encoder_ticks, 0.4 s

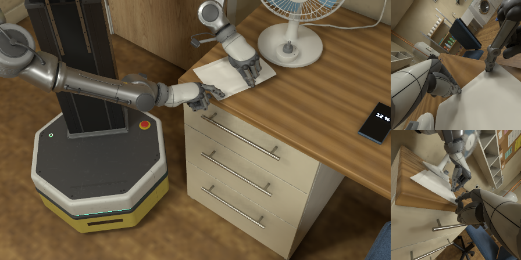R joints 57 -15 -103 53 -144 -3 -154, 283 389 729, -1 45 -89, -6 89 45, 0, tips 27 85 102, 31 119 131, 5 44 70, -11 41 64. L joints -44 62 -29 112 -49 -55 111, 230 540 767, 14 34 -93, -87 -42 -28, 0, tips 19 -51 134, 17 -61 137, 7 -49 68, -11 -47 60. Torso joints 797. Camera 1208 252 1764, -63 8 -77, 13 99 -1
2698,1875,873,2648,410,2008,300,0,27,85,102,31,119,131,5,44,70,-11,41,64,1550,2753,1719,3320,1492,1425,3312,0,19,-51,134,17,-61,137,7,-49,68,-11,-47,60,797

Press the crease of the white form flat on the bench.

2704,1870,864,2642,413,2017,306,0,27,85,103,30,107,135,6,43,70,-11,40,64,1546,2754,1729,3288,1523,1371,3288,0,19,-64,129,20,-42,130,7,-48,68,-11,-46,61,797
